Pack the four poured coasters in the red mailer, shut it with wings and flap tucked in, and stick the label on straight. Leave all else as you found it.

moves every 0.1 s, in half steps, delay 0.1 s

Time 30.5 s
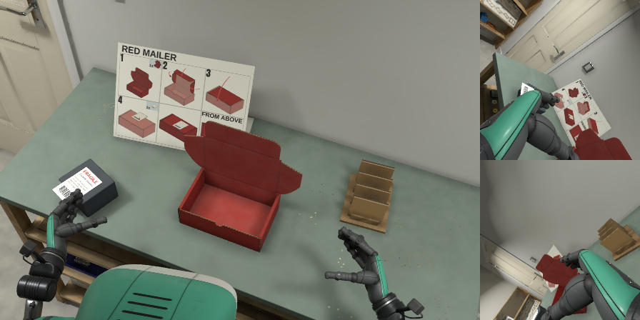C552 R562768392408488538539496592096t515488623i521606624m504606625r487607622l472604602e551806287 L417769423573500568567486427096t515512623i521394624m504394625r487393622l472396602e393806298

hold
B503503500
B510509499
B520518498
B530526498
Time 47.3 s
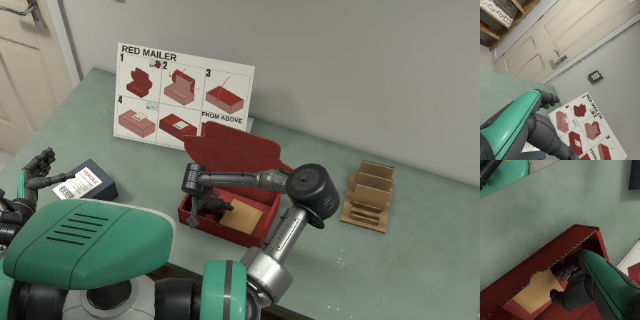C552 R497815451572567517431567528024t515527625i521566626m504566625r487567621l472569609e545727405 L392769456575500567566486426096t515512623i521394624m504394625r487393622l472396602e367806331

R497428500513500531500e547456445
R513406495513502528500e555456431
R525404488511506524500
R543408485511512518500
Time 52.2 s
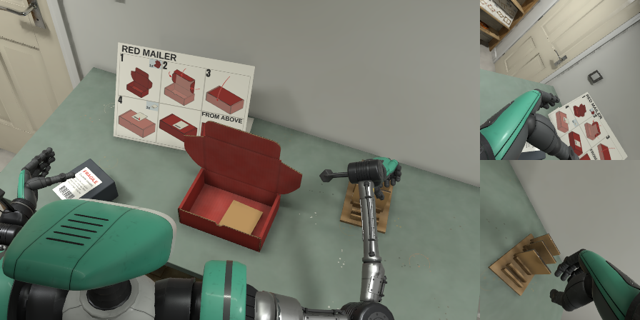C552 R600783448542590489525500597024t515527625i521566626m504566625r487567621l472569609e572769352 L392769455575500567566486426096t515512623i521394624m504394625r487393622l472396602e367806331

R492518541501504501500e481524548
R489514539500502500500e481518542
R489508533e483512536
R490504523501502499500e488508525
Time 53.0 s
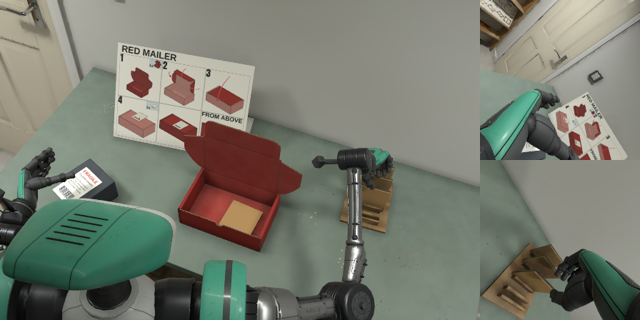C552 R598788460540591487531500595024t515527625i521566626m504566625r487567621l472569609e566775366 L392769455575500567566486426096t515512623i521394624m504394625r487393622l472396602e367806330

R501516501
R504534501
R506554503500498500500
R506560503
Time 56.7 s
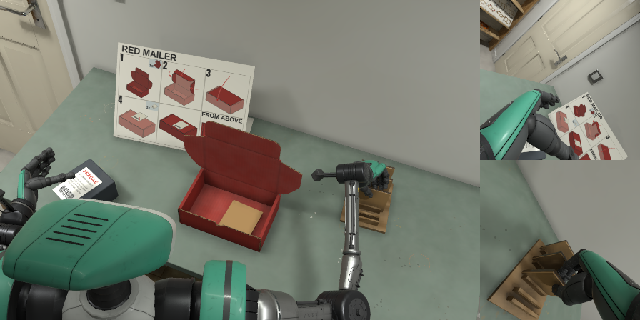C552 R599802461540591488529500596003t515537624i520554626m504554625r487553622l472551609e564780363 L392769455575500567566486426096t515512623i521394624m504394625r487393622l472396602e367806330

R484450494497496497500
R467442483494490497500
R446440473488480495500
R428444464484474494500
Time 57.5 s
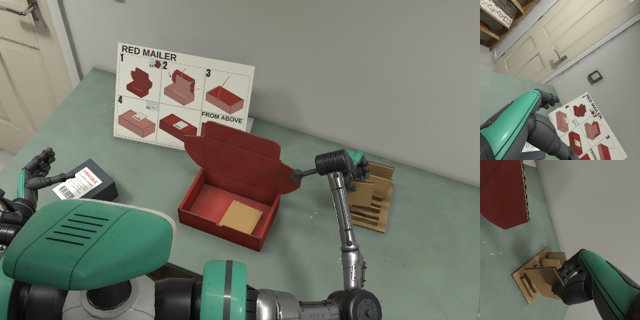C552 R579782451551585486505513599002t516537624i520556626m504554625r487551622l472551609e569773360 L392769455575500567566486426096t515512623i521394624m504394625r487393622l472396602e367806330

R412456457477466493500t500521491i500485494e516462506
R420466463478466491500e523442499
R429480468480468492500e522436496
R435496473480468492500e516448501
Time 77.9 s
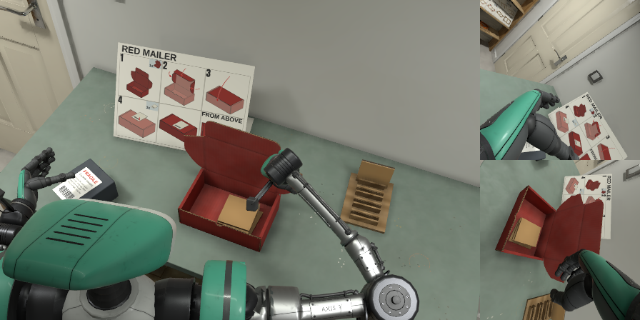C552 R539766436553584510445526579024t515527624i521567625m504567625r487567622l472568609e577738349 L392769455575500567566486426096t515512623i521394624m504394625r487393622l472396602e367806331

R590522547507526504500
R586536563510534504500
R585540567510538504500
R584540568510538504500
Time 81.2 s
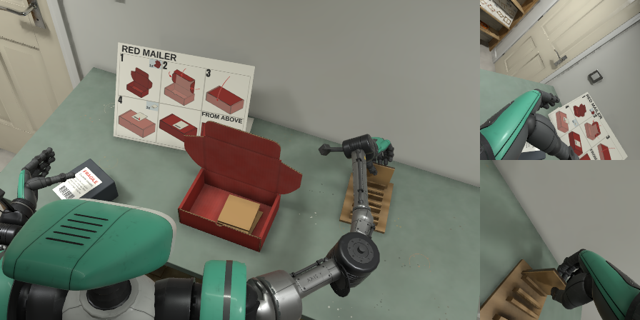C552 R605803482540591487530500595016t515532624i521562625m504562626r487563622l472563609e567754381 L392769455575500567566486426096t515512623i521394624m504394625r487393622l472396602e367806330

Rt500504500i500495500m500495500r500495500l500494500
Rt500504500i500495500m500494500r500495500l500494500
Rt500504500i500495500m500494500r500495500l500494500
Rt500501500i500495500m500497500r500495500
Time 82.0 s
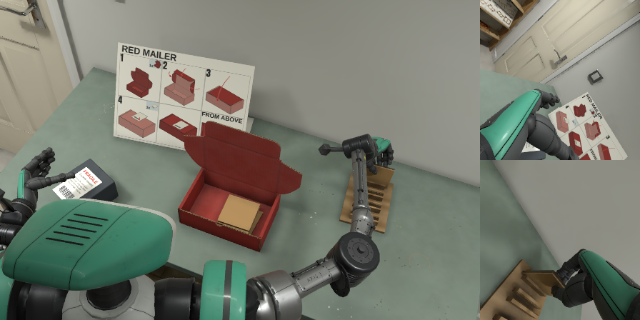C552 R605803482540591487530500595004t515535624i521554625m504554625r487552623l472551610e567754381 L392769455575500567566486426096t515512623i521394624m504394625r487393622l472396602e367806330

Rt503524491
Ri499489496
Rt502522492r501496498
hold
hold
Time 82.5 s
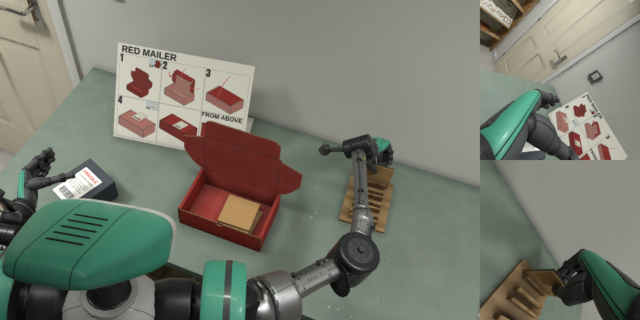C552 R605803482540591487530500595003t515536624i521554626m504554625r488553622l472550610e567754381 L392769455575500567566486426096t515512623i521394624m504394625r487393622l472396602e367806330

hold
R500494500
R500484500
R497468494499500499500
R488454486497496497500
R474452469494488497500
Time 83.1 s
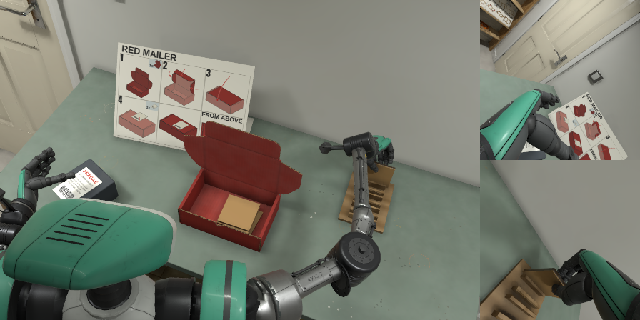C552 R605800482540590487530501595003t515537624i521555626m504554625r488552622l472550610e567753381 L392769456575500567566486426096t515512623i521394624m504394625r487393622l472396602e367806330

R456458447488480495500i500488494m501493497r500499499e531470442
R443468429483474492500e532470429
R434474418480470492500
R429478414480468492500
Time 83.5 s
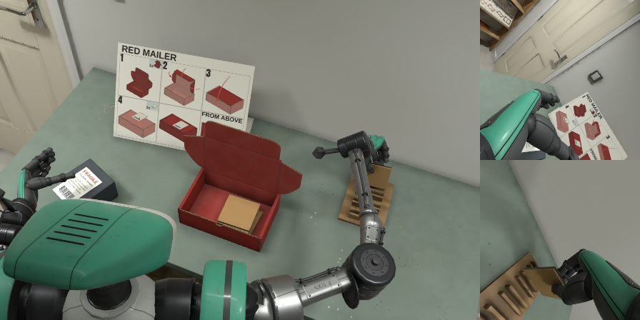C552 R596790469547587486514508599002t516537624i522556625m504554625r488552621l472550610e575747366 L392769455575500567566486426096t515512623i521394624m504394625r487393622l472396602e367806331

R429478411477466493500t500521491i498487495
R427478414477466493500
R423478421477466493500
R415478430477466493500t499520492r500499500
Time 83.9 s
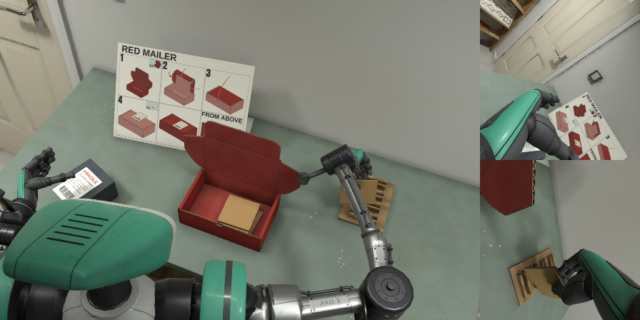C552 R583786453556582486494520598002t516538624i521556626m504554626r488552621l472550610e577742354 L392769455575500567566486426096t515512623i521394624m504394625r487393622l472396602e367806331

R407476442477468493500
R403476449478468491500
R400476452478466491500
R399478457477466493500
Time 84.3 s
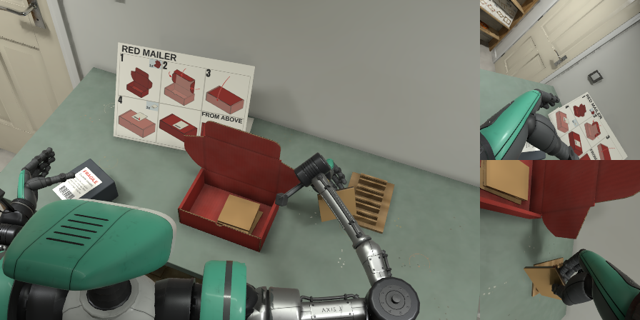C552 R565781440564576489473536589002t516538624i521556626m504554626r487552621l472550610e577740349 L392769455575500567566486426096t515512623i521394624m504394625r487393622l472396602e367806331

R399480462477466493500
R400488476478466491500
R402500497478468491500e486524587
R402514522478468491500
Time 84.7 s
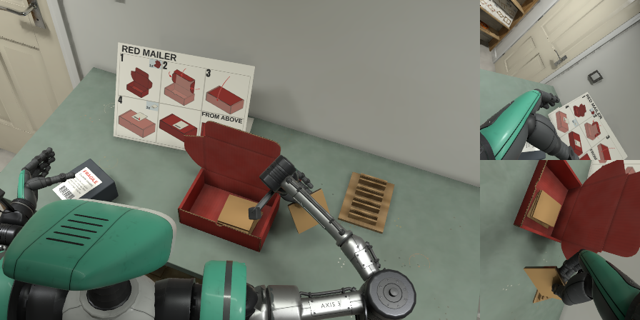C552 R542777432572569496453552572002t516538624i521556626m504554626r487552621l472550610e576743361 L392769455575500567566486426096t515512623i521394624m504394625r487393622l472396602e367806331

R404524540478466491500t498519492m500492495
R406530547478466491500
R406530550480466492500
R407528548480468492500
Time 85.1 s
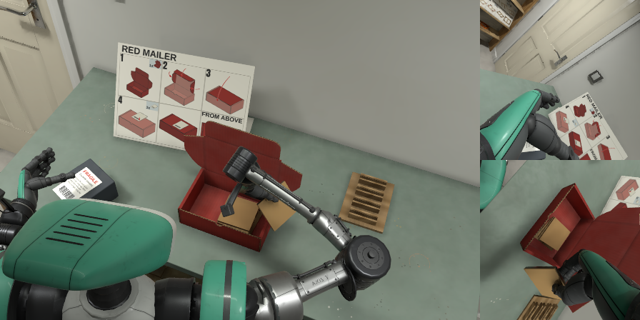C552 R522782440576564504443565550002t515537624i520556626m503554625r487552621l472550610e565751385 L392769456574500567566486426096t515512623i521394624m504394625r487393622l472396602e367806330

R411528544481468491500e436502585
R427522536485474492500e446486565
R449514526490480496500e461490543
R470508516496488499500
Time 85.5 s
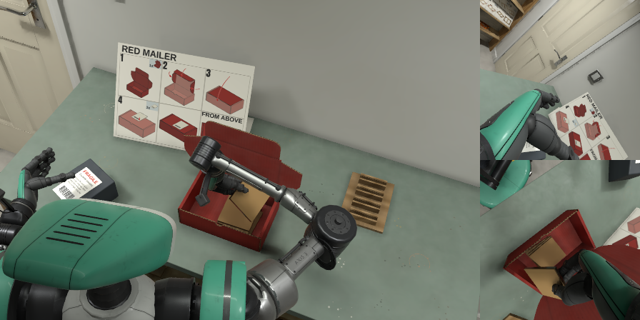C552 R505787449579561512439574528002t515537624i520556626m503554625r487552621l472550610e553750399 L392769456574500567566486426096t515512623i521394624m504394625r487393622l472396602e367806331

R489504506
R499500501500498500500
hold
hold
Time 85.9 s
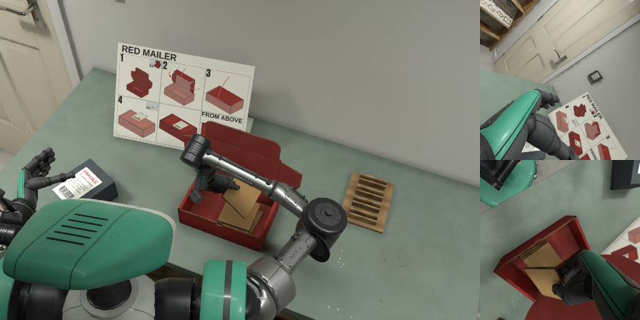C552 R503788450578560514438575525002t515537624i520556626m503554625r487552621l472550610e552751401 L392769455575500567566486426096t515512623i521394624m504394625r487393622l472396602e367807331

R497522500497500494500
R496548502495500487500
R492568503495500485500
R492572503495500485500
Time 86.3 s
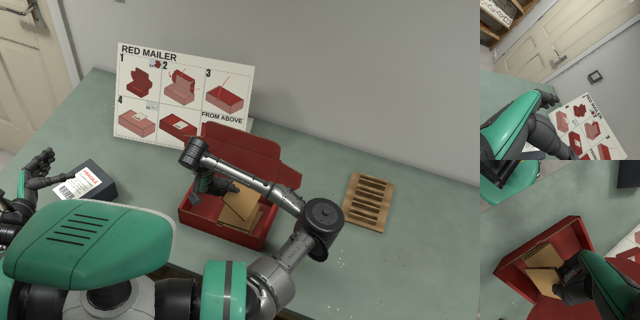C552 R503793450581557513441578523002t515537624i520556626m503554625r487552621l472550610e550753402 L392769455575500567566486426096t515512623i521394624m504394625r487393622l472396602e367806331

R496556502
R499534499t497519492
hold
hold
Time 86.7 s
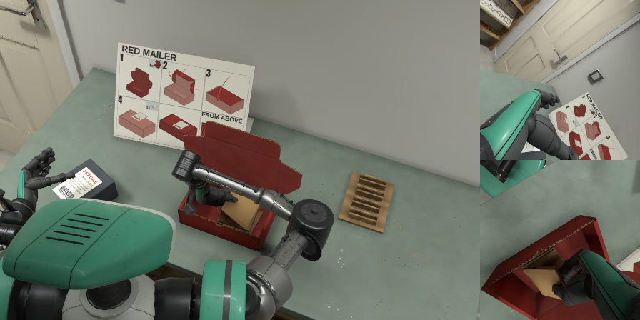C552 R502804451585552512447582521002t515537624i520556626m503554625r487552622l472550610e547757403 L392769456575500567566486426096t515512623i521394624m504394625r487393622l472396602e367806331

R500500500
hold
hold
R500498500
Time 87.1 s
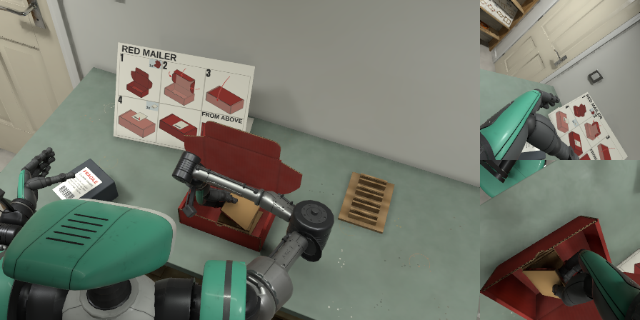C552 R502805451585552512447582521002t514537624i520555625m503554625r487553622l472550610e547757403 L392769455575500567566486426096t515512623i521394624m504394625r487393622l472396602e367806331

R500498500499500499500t499510497i500494498m501496498r500499500
Rt501500500i500499500m500499500r500499500
R500500500t500499500i500501500m500501500r500501500l500501500
R500500500t500499500i500502500m500502500r500502500l500502500
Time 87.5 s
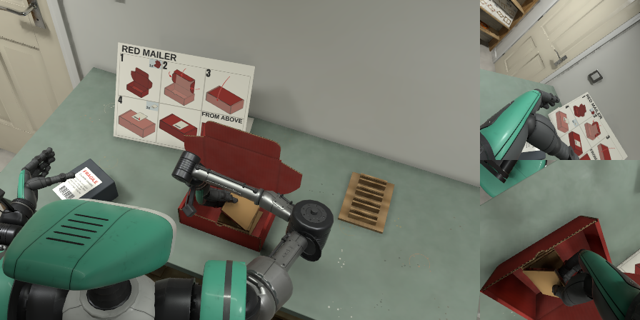C552 R502805451585552512447582521004t514536624i521555626m503554625r487553622l472550610e547757404 L392769455575500567566486426096t515512623i521394624m504394625r487393622l472396602e367806331

Rt499499500i500503500m500502500r500503500l500503500
Rt499498500i500503500m500503500r500503500l500504500
Rt500493500i500508500m500509500r501508499l500512500
Ri500508500m500509500r501508499l500514500
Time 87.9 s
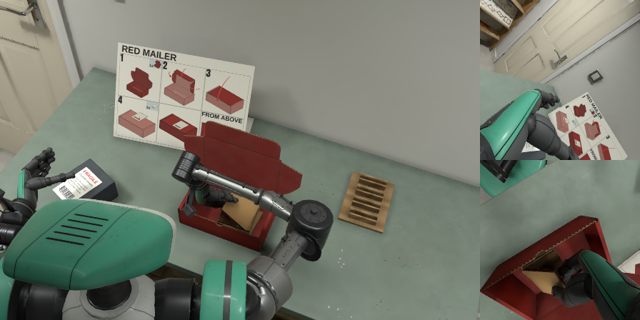C552 R502805451585552512447582521010t514533625i521559626m503558625r487557622l472554610e547757404 L392769455575500567566486426096t515512623i521394624m504394625r487393622l472396602e367806331

Rm501507500l500509500
Rt501498500r500506500l500507500
Rr500505500
hold
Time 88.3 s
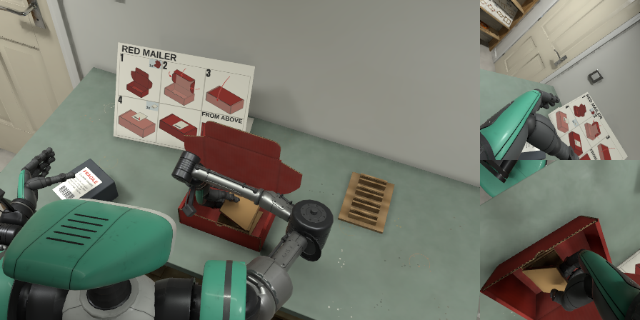C552 R502805451585552512447582521024t515527625i521566626m504567625r488567622l472568610e547757404 L392769455575500567566486426096t515512623i521394624m504394625r487393622l472396602e367806331

Rr499500500
R497500500r500498500
R497502500
R497502500r500499500
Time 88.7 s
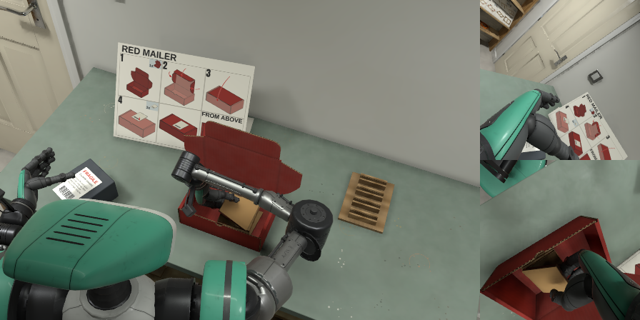C552 R501805451585552512447582521025t515527625i521567626m504567626r487567621l472569610e546757404 L392769455575500567566486426096t515512623i521394624m504394625r487393622l472396602e367806331

R496504502503500506500
R490508505506500511500
R482512508509500519500
R475514510511498529500
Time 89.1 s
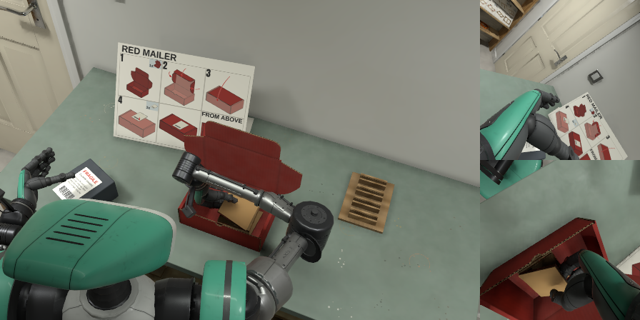C552 R500807452582556513443579523025t515527625i521567626m504567625r487567622l472569610e547758403 L392769455575500567566486426096t515512623i521394624m504394625r487393622l472396602e367806331

R474502511514498535500
R481480509516500536500e534494472
R492450503516500536500e544482464
R506424497514500535500e550474457
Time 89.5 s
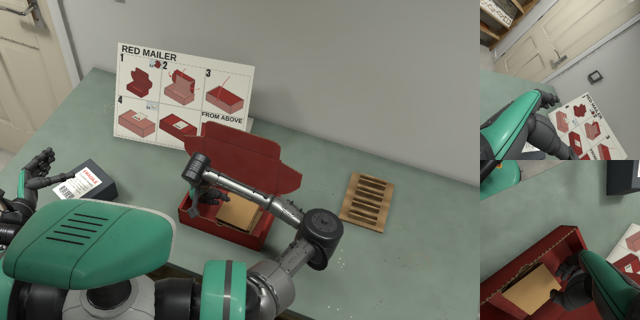C552 R494804454563575521423557531025t515527625i521567626m504567625r487567621l472569610e554758397 L392769456575500567566486426096t515512623i521394624m504394625r487393622l472396602e367806331

R512420492511500529500
R513434495508500521500
R508460497505500513500
R503482500
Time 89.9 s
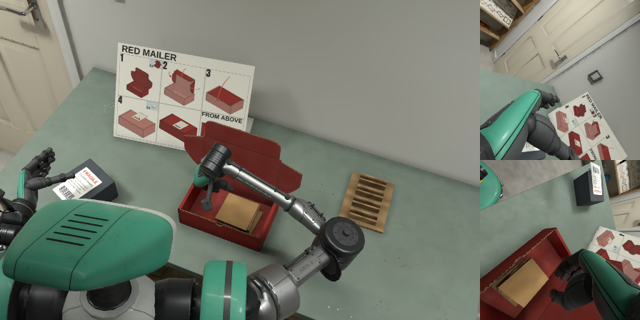C552 R496791453550583526415541534025t515527625i521567626m504567625r487567621l472569610e561754390 L392769455575500567566486426096t515512623i521394624m504394625r487393622l472396602e367806330

hold
hold
hold
R501500499
B499500499
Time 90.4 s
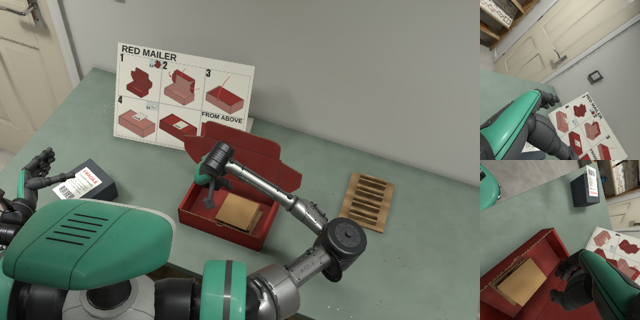C552 R496790453550583526415541534025t515527625i521567626m504567625r487567621l472569610e561754390 L392769455575500567566486426096t515512623i521394624m504394625r487393622l472396602e367806330

B494500491
B484501476
B472503459
B463504445
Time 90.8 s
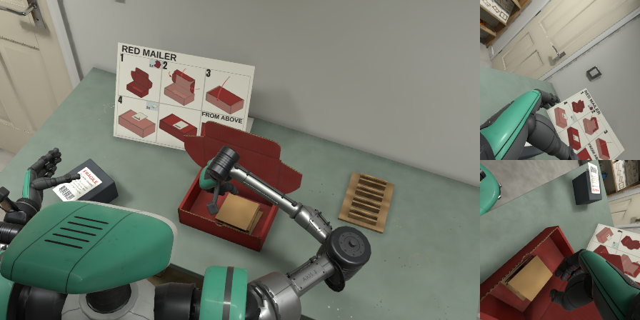C552 R503791445552583522418541539025t515527625i521567626m504567625r487567621l472569610e564754376 L399769454579501561561486422096t515512623i521394624m504394625r487393622l472396602e366806330

B457505436
B455505432
B457505434
B462504442
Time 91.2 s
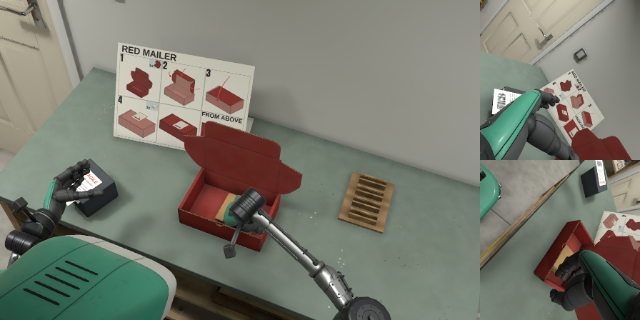C552 R519790413555583512426541554025t515527625i521567626m504567625r487567621l472569610e566754335 L419769441589500545545487412096t515512623i521394624m504394625r487393622l472396602e363806327

B470503454
B480501470
B491500487
hold
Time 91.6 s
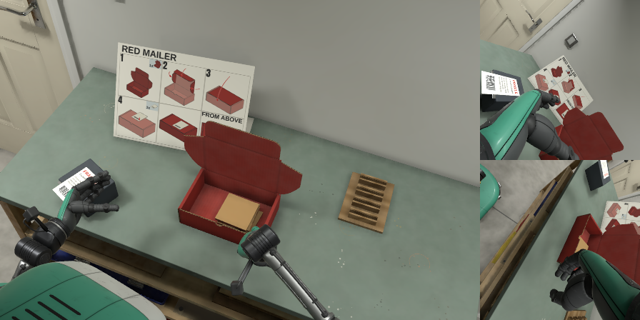C552 R524790396556583507432541561025t515527625i521567626m504567625r487567621l472569610e564754315 L428768434593500537537487408096t515512623i521394624m504394625r487393622l472396602e361806326

hold
hold
hold
hold
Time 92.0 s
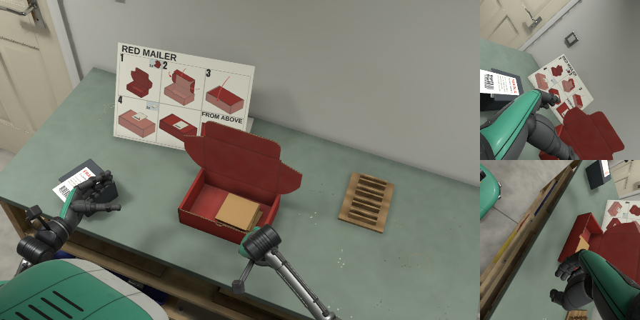C552 R525791397556583507432541561025t515527625i521567626m504567625r487567621l472569610e564754315 L428769435593500537537486408096t515512623i521394624m504394625r487393622l472396602e361806326

hold
hold
R505494510502504504500t500497500i500503500m500502500r500503500l500502500 L503500506500502503500t500497501i500503501m500503500r500503500l500502501
R507486520502510510500m500503500 L505498507502504504500t500492501i500508501m500509500r500509500l500506503
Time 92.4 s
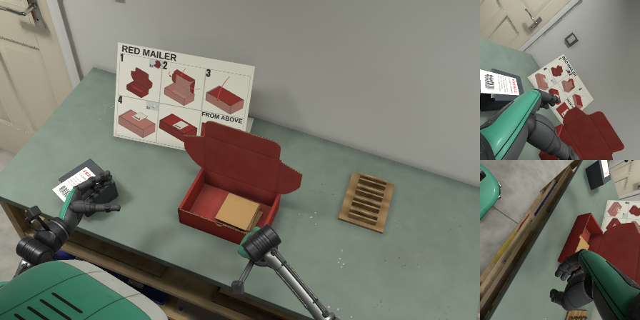C552 R525791397556583507432541561025t515527625i521567626m504567625r487567621l472569610e564754315 L428769435593501537537486408096t515512623i521394624m504394625r487393622l472396602e361806326

R512476535501518517500 L506498508502504504500t500488501i500511501m500512500r500512500l500508504
R518470546502524521500m500501500 L508498510500504506500t500488500i500512500m500512500r500512500
R518472543504522520500 L513498515500506508500t500489500i500511500m500512500r500512500l500505502
R513478536504518517500 L516498518502508510500t500488500i500511500m500512500r500512500l501507503
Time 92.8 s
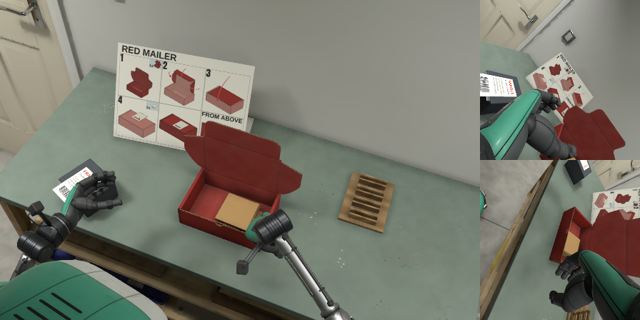C552 R527786405545589501437532571030t515524625i521569626m504569625r487570622l472571610e563753319 L429769437594504534534488407075t515498624i521408626m504408625r488407622l472404606e359806331

R511480529503516514500 L518498519502508513500t500486500i500511500m500512500r500512500l501512503
R511480529503516514500 L518498522502508513500t500488500i500511500m500512500r500512500l500515502
R511480529503514514500 L519496523502510513500t500490500i500512500m500512500r500512500l500513500
R511482529502514513500 L518496525501510514500t500491500i500507500m500505500r500505500l500510499
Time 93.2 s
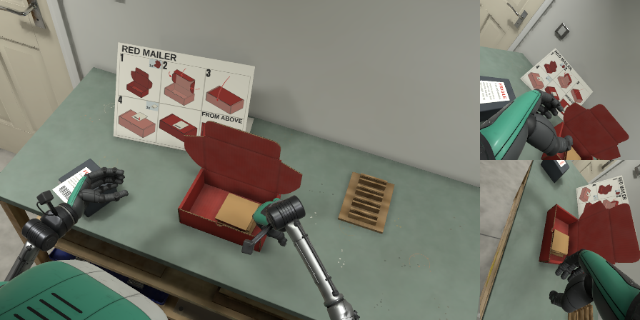C552 R529782411535594497443524578030t515524625i521569626m504569625r487570622l472571610e562753322 L434769441595512528529492405045t515483624i521423626m504423625r488423622l473419610e357804340

R513482528502516513500 L518496525502510515500t500498500i500506500m500505500r500505500l500504500
R513482528503516514500 L521498525502510515500t500497500m500503500r500503500l500504500
R511482529502514515500 L521498525502512515500m500501500
R513482528502514513500 L521496525502512513500t501489498i500506499m500503499
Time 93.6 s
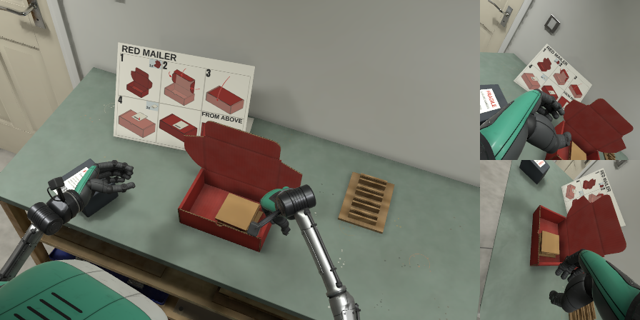C552 R531778418524597495450516585030t515524625i521569626m504569625r487570622l472571610e560752326 L439768447595523519520497402032t515477625i521430626m504430625r488430622l473427609e353799355

R513484528502516513500 L521496525502510513500t500499500i500501500m500501500
R513484528503516514500 L521498525502510515500t500501500i500499500e493470553
R515484528503514514500 L520496526502510515500e493468553
R517486526503514514500 L520496526502510515500
